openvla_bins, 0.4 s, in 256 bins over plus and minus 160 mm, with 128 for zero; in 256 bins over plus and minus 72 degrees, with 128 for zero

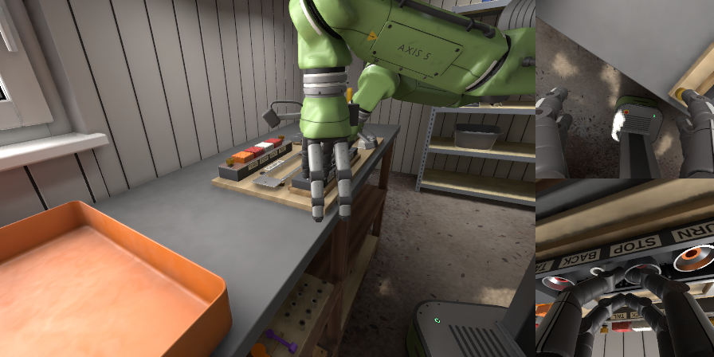R 171 -60 706, -29 64 71, -75 30 -58, 0, tips 18 -6 146, 18 7 146, -18 5 146, -18 -5 146. L 91 17 406, 7 91 40, 3 -40 91, 126, tips 18 74 147, 18 -74 147, -18 -74 147, -18 74 147. Base. Camera 1152, -6 -91 -40

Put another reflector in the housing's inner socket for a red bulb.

128 131 129 128 128 128 0 128 128 128 128 128 128 128 128 128 128 128 128 128 128 128 128 128 128 255 128 128 128 128 128 128 128 128 128 128 128 128 128 128 128
